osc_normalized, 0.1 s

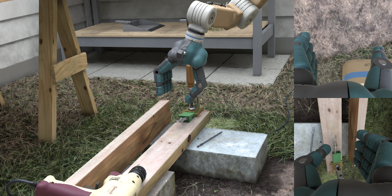R 643 -466 271, 20 -28 -94, 26 -91 32, 66, tips 0 -47 181, 43 44 184, 14 44 184, -14 44 184, -43 44 184. L 454 242 234, 0 0 -100, 0 -100 0, 156, tips 0 97 180, 43 -93 183, 14 -93 183, -14 -93 183, -43 -93 183. Camera 1708 394 694, -69 -65 -31, -67 74 -8

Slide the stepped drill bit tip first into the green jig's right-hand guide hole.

done
